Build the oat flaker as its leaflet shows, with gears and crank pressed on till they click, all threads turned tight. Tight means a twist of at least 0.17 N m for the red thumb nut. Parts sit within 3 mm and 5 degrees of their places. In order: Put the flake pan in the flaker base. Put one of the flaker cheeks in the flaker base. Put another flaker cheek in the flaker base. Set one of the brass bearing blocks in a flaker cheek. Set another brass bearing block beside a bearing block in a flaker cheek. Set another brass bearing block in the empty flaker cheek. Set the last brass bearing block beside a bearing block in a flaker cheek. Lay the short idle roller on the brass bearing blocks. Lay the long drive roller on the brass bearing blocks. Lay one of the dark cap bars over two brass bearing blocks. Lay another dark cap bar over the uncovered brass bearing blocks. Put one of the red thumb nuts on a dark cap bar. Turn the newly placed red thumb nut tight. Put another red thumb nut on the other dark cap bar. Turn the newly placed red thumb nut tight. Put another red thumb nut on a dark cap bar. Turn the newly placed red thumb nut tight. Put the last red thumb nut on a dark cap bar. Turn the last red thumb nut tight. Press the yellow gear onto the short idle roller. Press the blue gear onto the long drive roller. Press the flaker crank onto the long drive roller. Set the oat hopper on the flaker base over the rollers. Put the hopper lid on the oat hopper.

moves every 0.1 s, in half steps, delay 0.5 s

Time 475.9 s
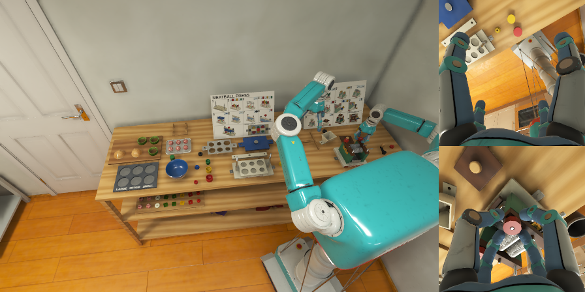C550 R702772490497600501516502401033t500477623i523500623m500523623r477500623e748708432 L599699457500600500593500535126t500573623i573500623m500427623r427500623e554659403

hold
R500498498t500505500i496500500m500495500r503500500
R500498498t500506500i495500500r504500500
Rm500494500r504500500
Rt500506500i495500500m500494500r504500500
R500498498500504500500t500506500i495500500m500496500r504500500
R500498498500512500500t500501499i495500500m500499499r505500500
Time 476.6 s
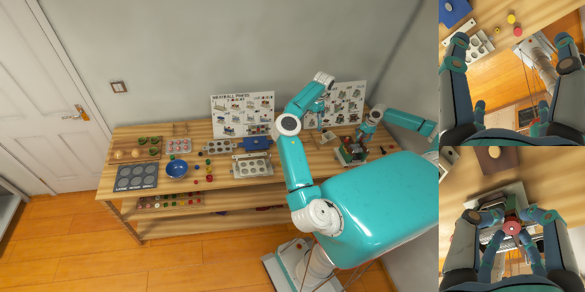C550 R702772490497600501553503415033t500477623i523500623m500523623r477500623e748707433 L599699457500600500593500535126t500573623i573500623m500427623r427500623e554659403

R500498498500526500500t500502499i499500500m500497499r501500500
R500498498498562502500t500511494i488500493m500484492r512500494
R500498498498596502500t500519490i477500485m500473484r523500486
R500498498498610500500t500524485i469500478m500466477r530500479
R500496498498612500500i471500480r529500480
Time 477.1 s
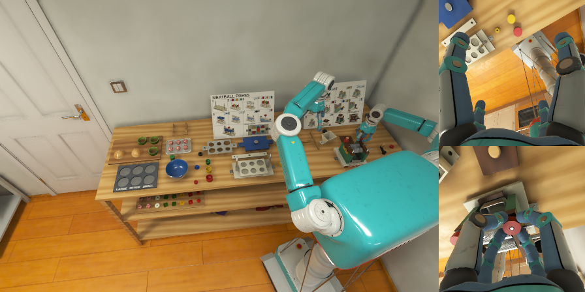C550 R702772490497600501551503414021t500484624i517500623m500518624r481500623e748707433 L599699457500600500593500535126t500573623i573500623m500427623r427500623e554659403

R500496498498612502500m500468478r528500481
R500496500498612502500t500522486
R498496500498612502500
R498496500498614502500
R498496500498614502500e498506500
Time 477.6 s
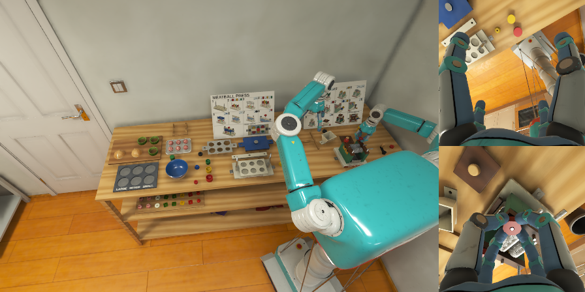C550 R702772490497600501489501401018t500485623i515500622m500517623r483500622e748709432 L599699457499600500593500535126t500573623i573500623m500427623r427500623e554659403

R498496500498612502500
R498494500498612502500
R498496502498614502500
R498496502498614502500
R500496502498612502500
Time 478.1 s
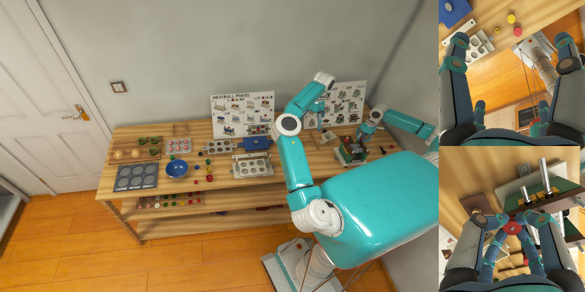C550 R702772489497600501408498461017t500486623i515500622m500516623r484500622e748712431 L599699457499600500593500535126t500573623i573500623m500427623r427500623e554659403

R500498502498612502500
R500498502498614500500
R500496502498614500500
R502496502498612502500
R502498502498612502500
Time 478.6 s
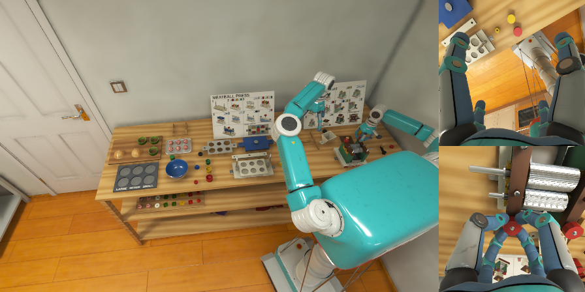C550 R702772489497600501421497562017t500486623i515500622m500516623r484500622e747715430 L599699457500600500593500535126t500573623i573500623m500427623r427500623e554659403

R502498502498614500500
R502498500498614500500
R502498500498612500500
R502498500498612500500
R502498498498614500500e492518495
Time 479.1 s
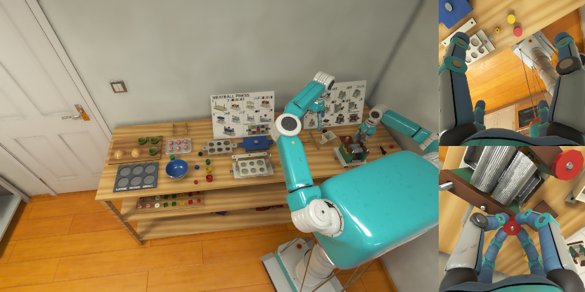C550 R702772489497600501515500599017t500486623i515500622m500516623r484500622e745720429 L599699457500600500594500535126t500573623i573500623m500427623r427500623e554659403

R502498498498614500500
R502498498498612500500
R502498498498612502500
R502498496498606502500
R502498496498566500500
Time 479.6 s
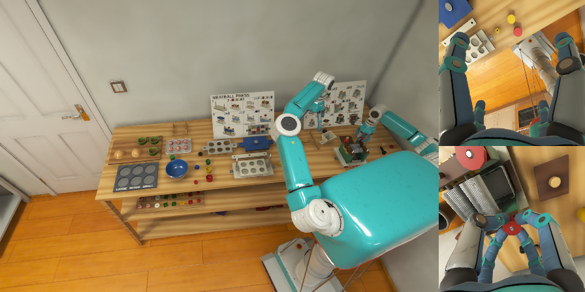C550 R702772490497600501594503535017t500486623i515500622m500516623r484500622e742726428 L599699457500600500593500535126t500573623i573500623m500427623r427500623e554659403

hold
R502498496500504500500
R502498496500500500500
Rt500517490i477500486m501475485r522500487
Rt500506497i492500496m500491496r508500496
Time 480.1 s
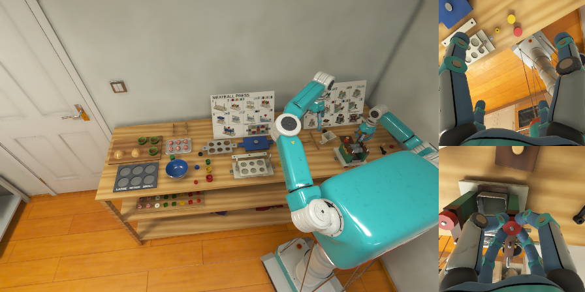C550 R702772490496600502577504437017t500486623i515500622m500516623r484500622e738733426 L599699457500600500593500535126t500573623i573500623m500427623r427500623e554659403

R502498496500494500500t500499500i501500500m500501500r499500500
R502498496500480500500t500498500i502500500m500502500r498500500
R500498496500462500500t500497500i503500500m500503500r497500500
R500498498502430500500t500497500i503500500m500504500r496500500
R500496498502402500500t500495499i505500500m500504500r495500500
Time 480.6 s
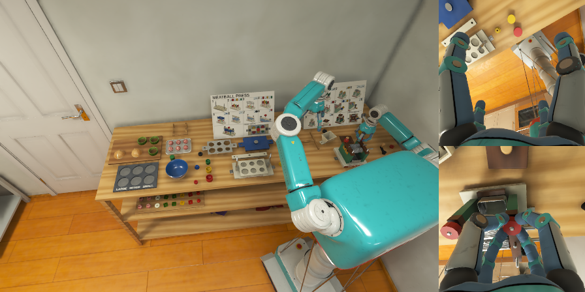C550 R702772490497600502570504429018t500485623i515500622m500516623r484500622e737734426 L599699457500600500593500535126t500573623i573500623m500427623r427500623e554659403

R500496500504392500500t500496500r498500501
R500496500504390500500
R500496500502388500500r500500501
R500496500502388500500
R502496498504388500500
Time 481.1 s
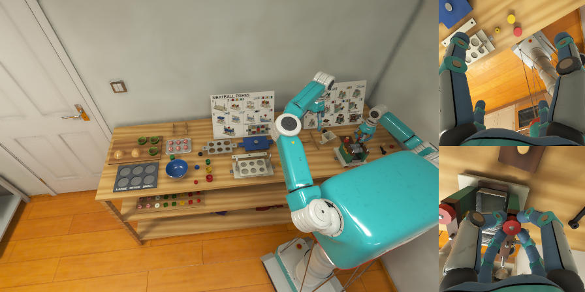C550 R702772490497600501592503462026t500481623i519500623m500520623r480500622e739732427 L599699457500600500593500535126t500573623i573500623m500427623r427500623e554659403

R502496498504388500500
R500496498502388500500
R500498500502388500500
R500498500502388498500
R500496498504388498500
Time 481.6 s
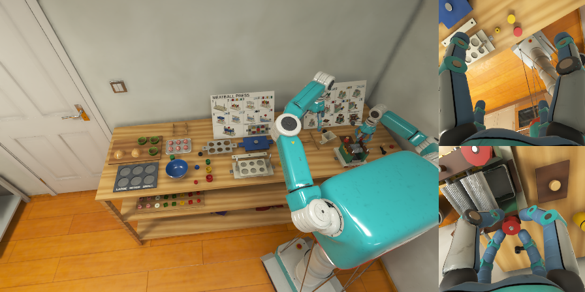C550 R702772490497600501579502561031t500478623i522500623m500522623r478500623e743725428 L599699457500600500593500535126t500573623i573500623m500427623r427500623e554659403

R502496498504388500500
R502498498502388500500
R500496500502388500500
R500496498502388498500
R500498498504390498500
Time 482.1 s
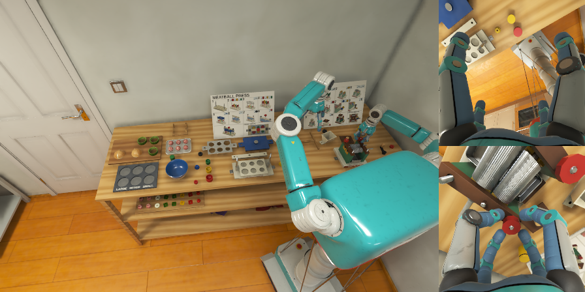C550 R702772490497600501486498599031t500477623i522500623m500522623r478500623e746719430 L599699457500600500593500535126t500573623i573500623m500427623r427500623e554659403

R500498498502390500500
R500496498502388500500
R502496500504388498500
R502496500504388498500
R500498498502388500500
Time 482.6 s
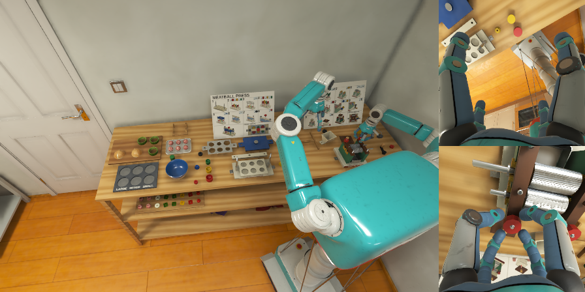C550 R702772490497600501407497537031t500477623i522500623m500522623r478500623e747715431 L599699457500600500593500535126t500573623i573500623m500427623r427500623e554659403

R500498498502388500500
R502496498504388498500
R500496498504388498500
R500498498502388500500
R500498498502388500500
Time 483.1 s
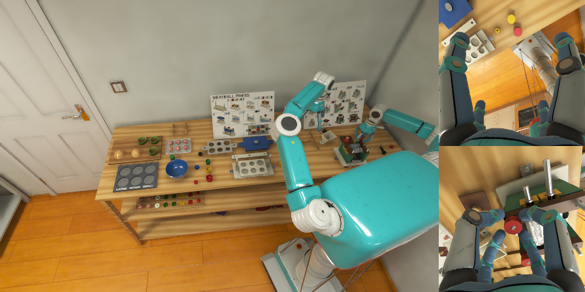C550 R702772490497600502422498438031t500477623i522500623m500522623r478500623e748711432 L599699457500600500593500535126t500573623i573500623m500427623r427500623e554659403

R502496500502396498500
R500496500502436498500
R500498498502476500500
hold
hold
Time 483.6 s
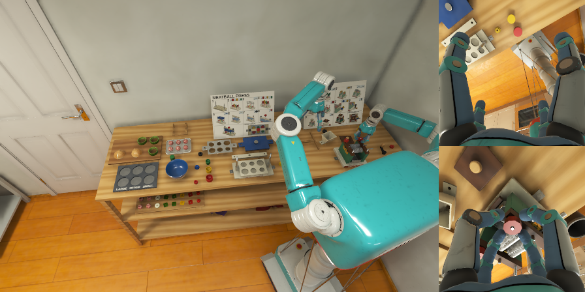C550 R702772490496600501516502401031t500477623i522500623m500522623r478500623e748708432 L599699457500600500593500535126t500573623i573500623m500427623r427500623e554659403

Rt500505500i497500501m500496500r505500500
R502496498500502500500i496500501m500495500
Rt500506500i496500500m500495500r506500500
R500498498500504500500t500506500i494500500m500494500r506500500
R500498498498512500500t500505500i494500500m500499500r501500500
R502498500498528500500t500500499m500500499r500500499
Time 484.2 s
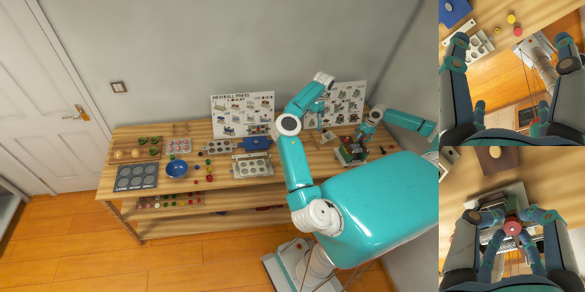C550 R702772490497600502553503415031t500477623i522500623m500522623r478500623e748707433 L599699457500600500593500535126t500573623i573500623m500427623r427500623e554659403

R502498498498564502500t500506497i493500497m500490496r510500496
R500498498498600502500t500513493i483500490m500478489r522500489
R500498498498614500500t500517491i478500486m500474486r527500485
R500496498498618500500r525500485
R500496498498620500500t500516491i479500486m500476486
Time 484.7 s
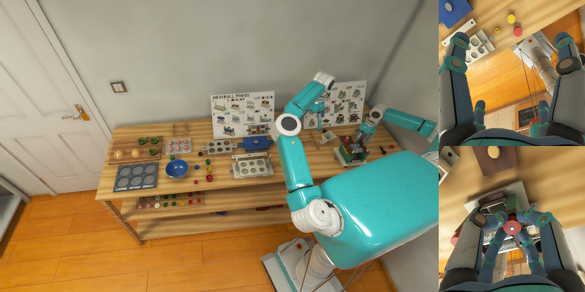C550 R702772490497600501549503413022t500484624i518500624m500519624r482500624e748707433 L599699457500600500593500535126t500573623i573500623m500427623r427500623e554659403

R500496500498620502500i478500486r525500485e498504500
R500496500498618502500t500517490m500475485r525500484
R498496500498618502500t500519489i475500483m500472482r528500482
R498496500498620502500t500520487i472500480m500470479r530500479
R498496500498620502500t500521487m499469479r531500479
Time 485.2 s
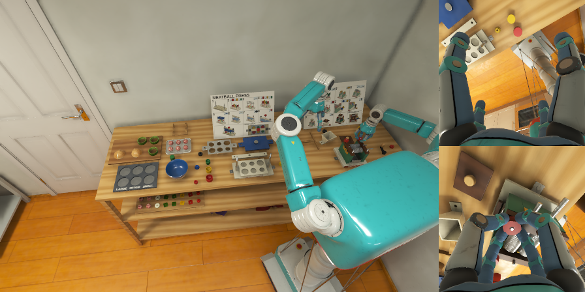C550 R702772490497600501465500406018t500486623i515500623m500516623r484500623e748710432 L599699457500600500593500535126t500573623i573500623m500427623r427500623e554659403

R498496500496620502500
R498496500496618502500
R498496502498618500500
R500496502498620500500
R500496502498620502500
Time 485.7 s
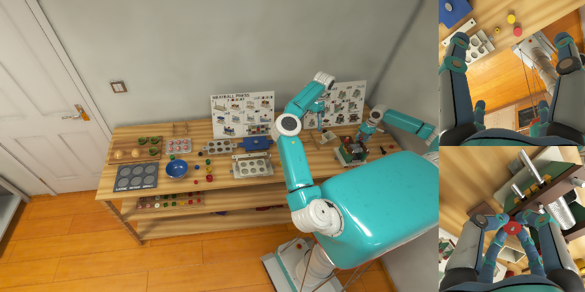C550 R702772489497600502400497491017t500486623i515500623m500516623r485500623e748712431 L599699457499600500593500535126t500573623i573500623m500427623r427500623e554659403

R500496502498620502500
R500496502498620502500
R500496502498620502500
R502496502498620502500
R502496500498616500500
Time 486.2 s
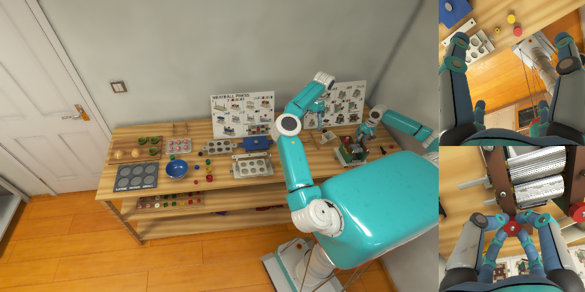C550 R702772489497600501448498586017t500486623i515500623m500516623r485500623e747716430 L599699457500600500593500535126t500573623i573500623m500427623r427500623e554659403

R502496500498598500500
R502496500498578500500e496510496
R502496500500560500500
R502496500500544500500
R502496500500524500500
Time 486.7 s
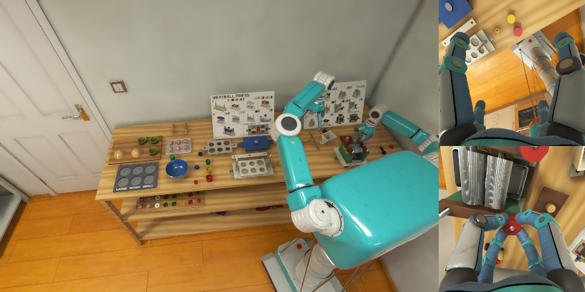C550 R702772489496600501554501584017t500486623i515500623m500516623r485500623e745722429 L599699457500600500593500535126t500573623i573500623m500427623r427500623e554659403

R502498500500510500500
Ri471500479m499470480r530500479
hold
Rt500517490i477500485m499476486r524500485
Rt500506497i491500496m500491496r509500496
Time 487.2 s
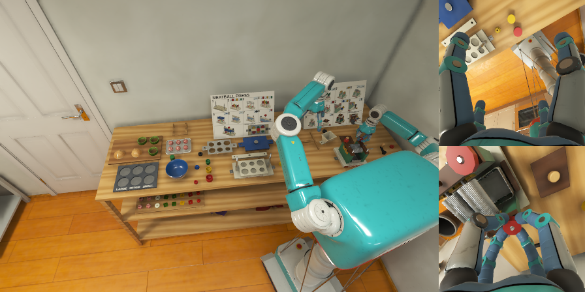C550 R702772490497600501595503532017t500486623i515500623m500516623r485500623e743725428 L599699457500600500593500535126t500573623i573500623m500427623r427500623e554659403

Rt500499500i501500500m500501500r499500500
Rt500498500i502500500m500502500r498500500
Rt500497500i503500500m500503500r497500500
Rt500497500i504500500m500504500r497500500
R500498498t500492500i509500500m500508500r491500500
Rt500492500i507500500r493500500
Rt500495500m500505500
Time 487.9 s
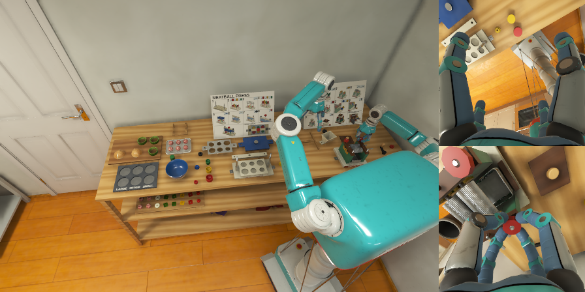C550 R702772490497600501596503529021t500483623i517500623m500517623r483500623e743726428 L599699457500600500593500535126t500573623i573500623m500427623r427500623e554659403

hold
hold
hold
hold
hold
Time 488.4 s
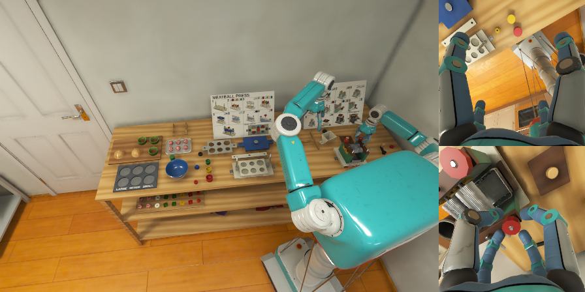C550 R702772490497600501596503528036t500475624i524500623m500524623r476500623e743726428 L599699457500600500593500535126t500573623i573500623m500427623r427500623e554659403

R500496498
R500492498
R502486498
R502472500
R500462500
R500462498
R500468498
R502480498
hold
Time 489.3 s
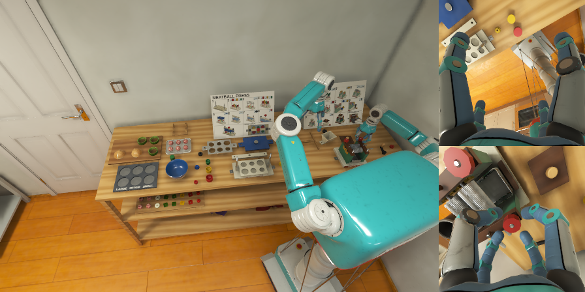C550 R702771490497600501596503528038t500474624i526500623m500526623r474500623e743725428 L599699457500600500593500535126t500573623i573500623m500427623r427500623e554659403

hold
hold
R506494498500502500500
R516492497500504500500
R536496496500508500500
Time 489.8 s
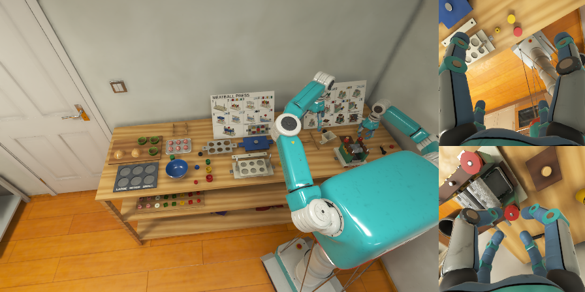C550 R702763490497600501596503528038t500474624i526500623m500526623r474500623e744722430 L599699457500600500593500535126t500573623i573500623m500427623r427500623e554659403

R558502492500514500500
R582510490500520498500
R595520487500524498500
R603526487498524498500
R603526487498524498500
R595524489500524498500
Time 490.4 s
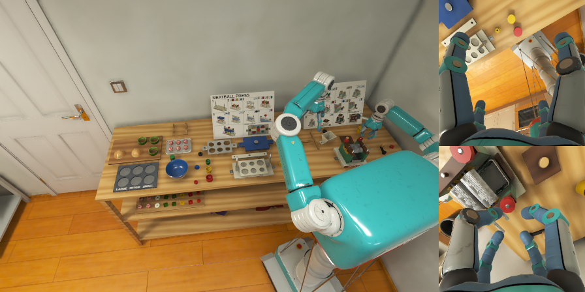C550 R708763489497600501597503523038t500474624i526500623m500526623r474500623e746722428 L599699457500600500593500535126t500573623i573500623m500427623r427500623e554659403

R584520490500520496500
R562514492500514496500
R538508493500510498500
R518504495
R506500498
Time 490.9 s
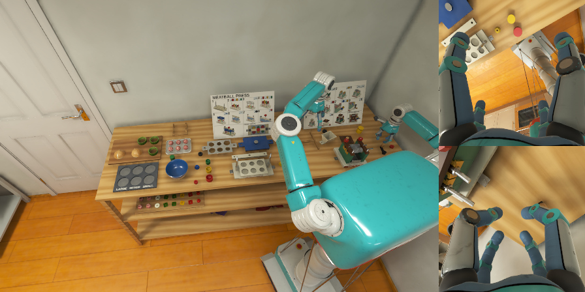C550 R734770486499600500600501501038t500474624i526500623m500526623r474500623e756720418 L599699457500600500593500535126t500573623i573500623m500427623r427500623e554659403

hold
hold
hold
hold
R500496500
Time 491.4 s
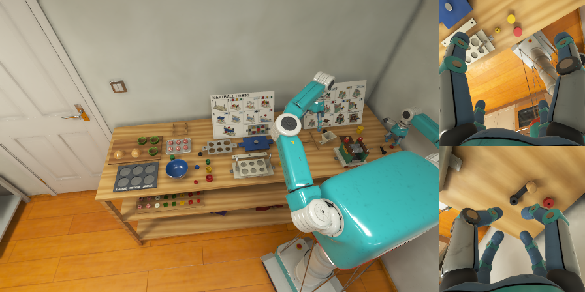C550 R746773485500600500600500491038t500474624i526500623m500526623r474500623e759719413 L599699457500600500593500535126t500573623i573500623m500427623r427500623e554659403

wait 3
B502500505
B509500517
R498498500 B515500532
R494498506 B515501539
R494498504 L496500502 B510501531
hold
R508496490
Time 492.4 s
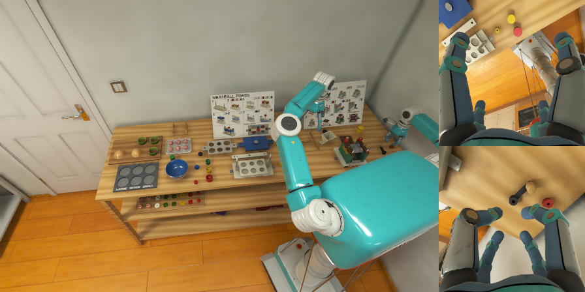C550 R746773485500600500600500491038t500474624i526500623m500526623r474500623e759719414 L599699457499600500593500536126t500573623i573500623m500427623r427500623e554659403

R508496490
hold
hold
hold
L504496496
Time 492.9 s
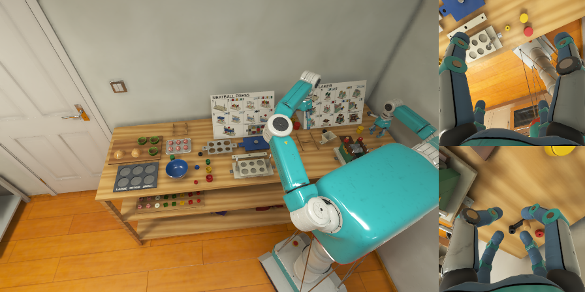C550 R730773501501600500600499500038t500474624i526500623m500526623r474500623e750719431 L587700460500600500590500544126t500573623i573500623m500427623r427500623e547659401

hold
hold
hold
R502492498500496500500 B500500500
R506488496500490500500
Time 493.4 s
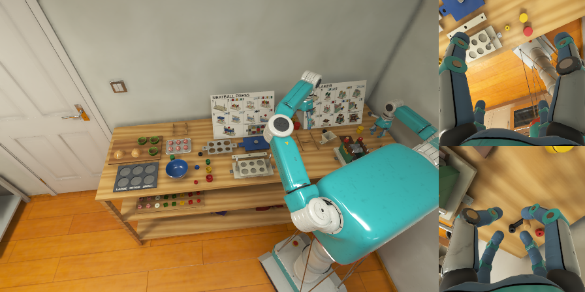C550 R731773501501600500600499500038t500474624i526500623m500526623r474500623e750719431 L587700460500600500590500544126t500573623i573500623m500427623r427500623e547659402

R514488496500478500500
R518492498500464500500
R524498498500448502500
R532504495498438502500 L500498498
R536506493498432500500
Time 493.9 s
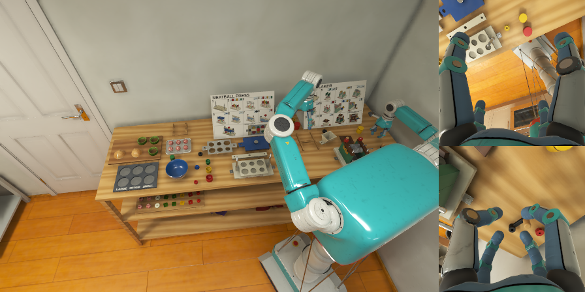C550 R731773500500600500600500501038t500474624i526500623m500526623r474500623e751719430 L588700460500600500590500544126t500573623i573500623m500427623r427500623e548659402

R534508495500430500500
R534510495500430500500
R536510495500430500500
R536508495498430502500
R536508495498430502500
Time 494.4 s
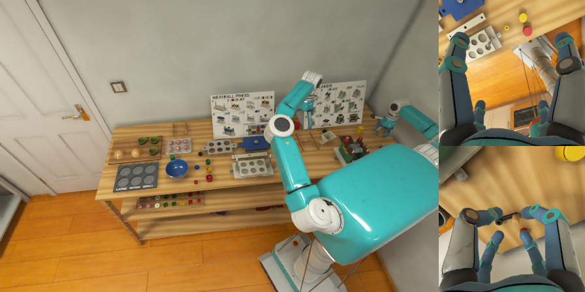C550 R737772500500600500592500539038t500474624i526500623m500526623r474500623e753715429 L588699460500600500590500544126t500573623i573500623m500427623r427500623e548659402

R536510495500430500500
R534510495500430500500
R534508495500430500500
R536508495500430500500
R536510493498430502500
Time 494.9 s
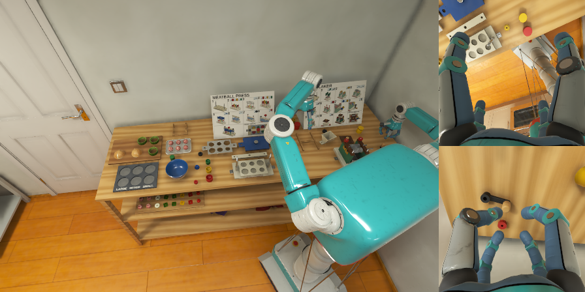C550 R747775499500600500549500587038t500474624i526500623m500526623r474500623e755713427 L588699460500600500590500544126t500573623i573500623m500427623r427500623e548659402

R534510495498432502500
R532512495500436500500
R530514495500440500500
R524518494500454500500
R516522496500468500500
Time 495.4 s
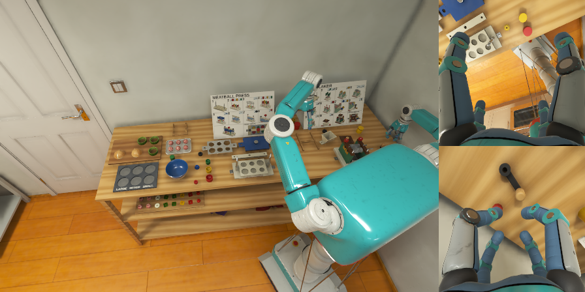C550 R756778498500600500486500599038t500474624i526500623m500526623r474500623e757711426 L588699460500600500590500544126t500573623i573500623m500427623r427500623e548659402

R508520498500482500500
R504514498
hold
hold
R500498498
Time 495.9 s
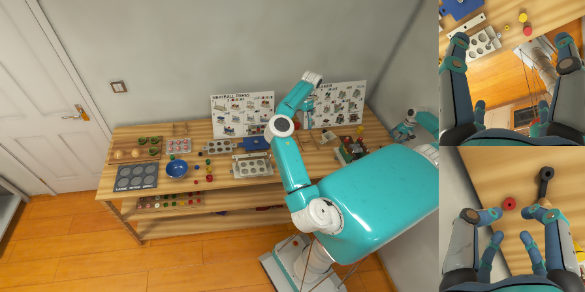C550 R765783496500600500435500576038t500474624i526500623m500526623r474500623e756712426 L587699460500600500590500544126t500573623i573500623m500427623r427500623e547659402

hold
R500500498
R500508498
R498520498
R498532500
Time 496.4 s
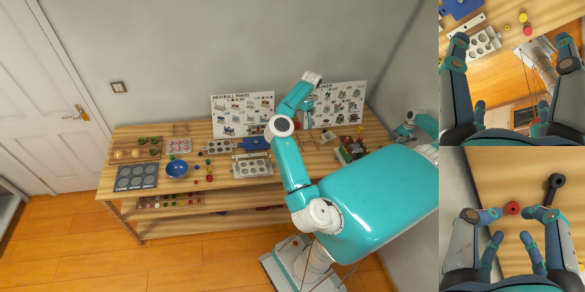C550 R766786496500600500429500571038t500474624i526500623m500526623r474500623e755714427 L587699460500600500590500544126t500573623i573500623m500427623r427500623e547659402

R498538500
R498538500
R500532500
R500522498
R500512498
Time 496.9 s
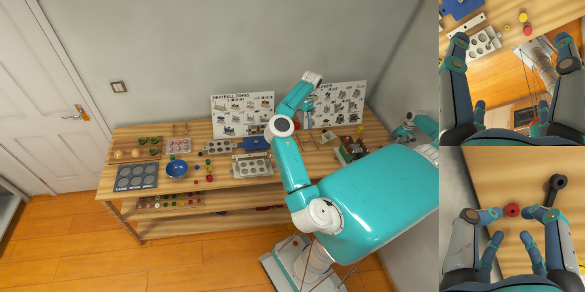C550 R765789496500600500429500571038t500474624i526500623m500526623r474500623e754715427 L587699460500600500590500544126t500573623i573500623m500427623r427500623e547659402

hold
hold
hold
Rt500506500i495500500m500495500r506500500
hold
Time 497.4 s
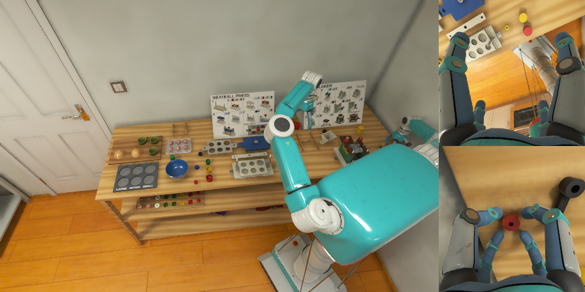C550 R765798496500600500429500571038t500474624i526500623m500526623r474500623e750721429 L587699460500600500590500544126t500573623i573500623m500427623r427500623e547659402

Rt500506500i495500500m500495500
Rt500506500i495500500m500495500r506500500
Rt500506500i495500500m500495500r506500500
Rt500506500i495500500m500495500r506500500
Rt500506500i495500500m500494500r506500500
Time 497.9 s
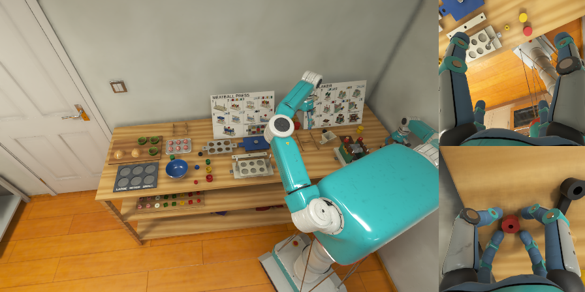C550 R765799497500600500429500571037t500475624i525500623m500525623r475500623e750721430 L587699460500600500590500544126t500573623i573500623m500427623r427500623e547659402

Rt500502499i499500499m500498499r502500499
Rt500508495i490500495m500489494r511500494
Rt500514491i481500489m500480488r520500488
Rt500518489i476500485m500474484r526500484
Ri477500486m500475486r524500485
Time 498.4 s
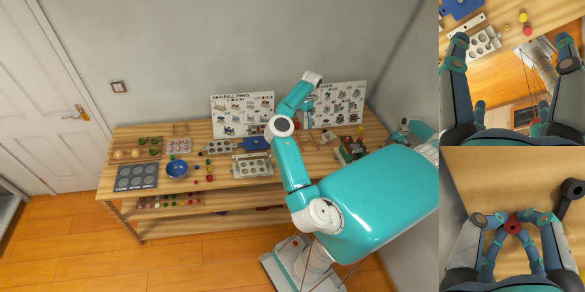C550 R765799497500600500429500571021t500484624i518500623m500519624r483500624e750721430 L587699460500600500590500544126t500573623i573500623m500427623r427500623e547659402

Rm500476486
Ri478500487
hold
hold
R500488498
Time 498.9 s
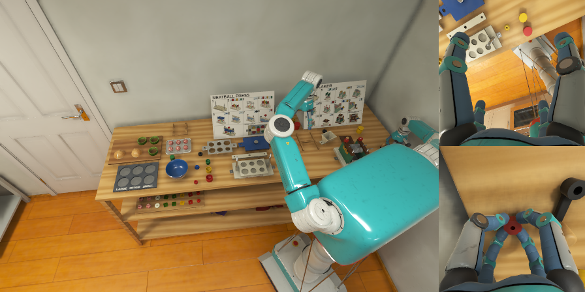C550 R765799497500600500429500571018t500486623i516500622m500517623r485500623e750721430 L587699460500600500590500544126t500573623i573500623m500427623r427500623e547659402

R498476498
R492460498500496500500
R482446496500494500500
R466430495500490500500
R452422493500484500500
